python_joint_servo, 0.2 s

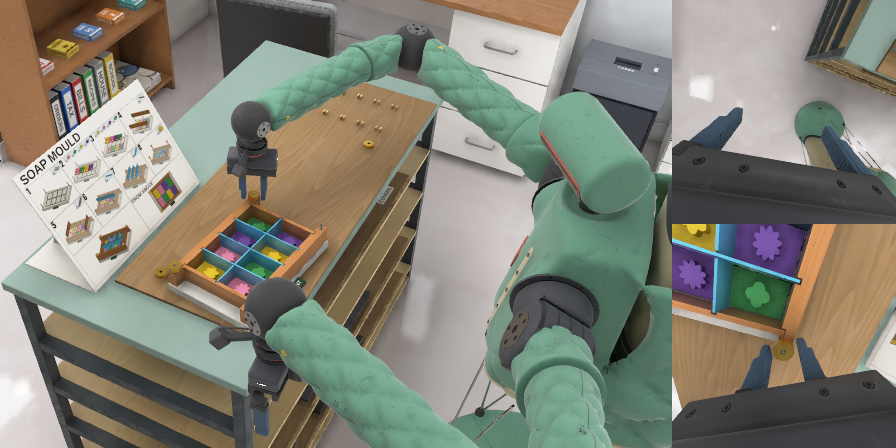R joints 98 38 -94 102 -84 89 138, 776 -111 83, 0 0 -100, 96 28 0, 35. L joints 24 116 -8 128 119 -88 31, 467 509 263, 0 0 -100, 0 -100 0, 110. Torso joints 515. Base. Camera 202 1159 1289, 20 -70 -68, -95 -32 5
right.servo_j([1.702, 0.661, -1.647, 1.783, -1.475, 1.549, 2.400])
right.gripper.move(0.035)
left.servo_j([0.415, 2.017, -0.144, 2.236, 2.074, -1.544, 0.533])
left.gripper.move(0.110)
torso.move(0.515)
base.move(0.000, 0.000, 0.000)

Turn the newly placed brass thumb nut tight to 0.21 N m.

right.servo_j([1.690, 0.662, -1.631, 1.785, -1.482, 1.560, 1.914])
